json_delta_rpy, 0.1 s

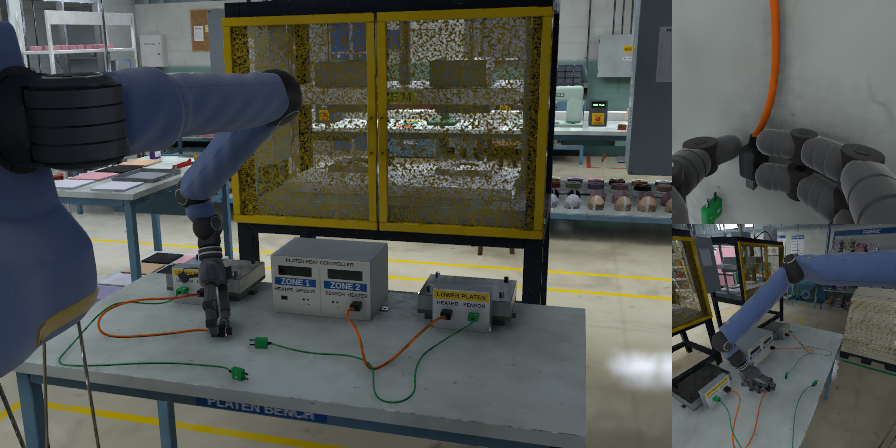R 697 -109 7, -38 -24 -89, 87 23 -43, 16, tips 0 -51 176, 15 -12 157, -15 -12 158. Base. Camera -834 -929 700, 92 30 -24, 31 -95 -3

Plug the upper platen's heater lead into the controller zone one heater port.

{"arm": {"grip": 0.06, "thumb": {"thumb_x": 0.0, "thumb_y": 1.7, "thumb_z": -1.2}}}
